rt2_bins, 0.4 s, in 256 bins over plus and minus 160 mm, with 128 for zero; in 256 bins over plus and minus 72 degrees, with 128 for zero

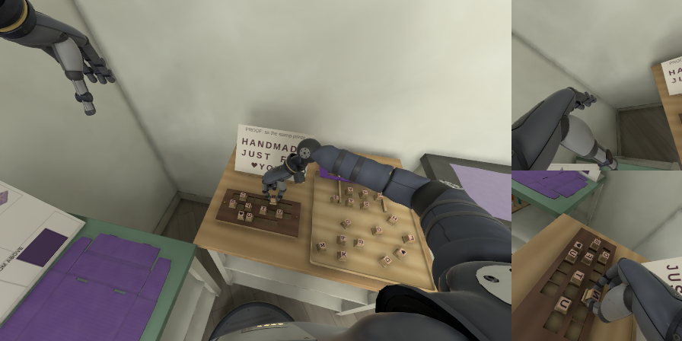R 483 -158 60, -25 0 -97, 43 90 -11, 5, tips 15 32 124, 16 60 125, 7 45 63, -10 43 56, -22 42 51. L 537 202 475, 0 0 -100, -100 0 0, 96, tips 15 12 123, 21 -106 124, 4 -106 125, -13 -107 122, -28 -104 102. Base. Camera 125 -17 665, 63 -13 -77, -21 -98 0

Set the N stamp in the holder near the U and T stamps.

0 128 129 127 128 128 128 255 128 128 128 128 128 128 128 128 128 128 128 128 128 128 128 128 128 128 128 128 128 0 128 128 128 128 128 128 128 128 128 128 128 128 128 128 128 128 128 128
